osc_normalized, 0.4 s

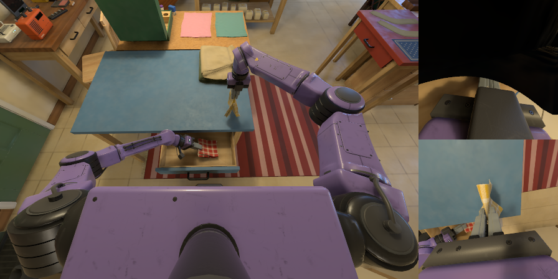R 600 -129 928, 0 0 -100, 2 -100 0, 9. L 406 59 700, 1 -73 -69, 1 -69 73, 3. Base. Head 0 66. Camera 110 0 1485, 41 0 -91, 0 -100 0

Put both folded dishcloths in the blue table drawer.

[0.000, 0.000, 0.000, 0.000, 0.000, 0.000, 0.91, 0.002, 0.029, -0.014, -0.019, 0.001, 0.000, 1.00, 0.000, 0.000, 0.000, 0.000, 0.000]
